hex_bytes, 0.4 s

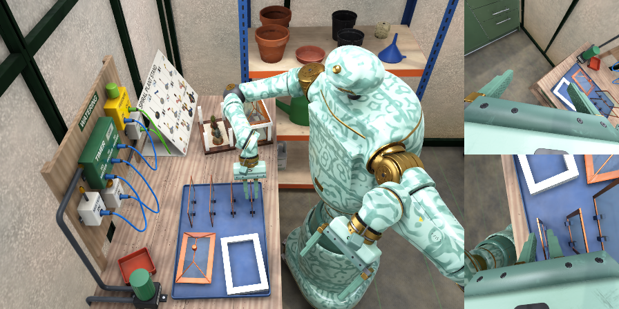R 13 1063 845, 3 92 -40, -100 3 -1, 22. L 164 792 404, -56 77 -30, -58 -11 81, 110. Base. Camera 1154, -4 71 70, 100 5 0

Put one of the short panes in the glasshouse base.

80380580A800800800FF1800800800800800800000800800800
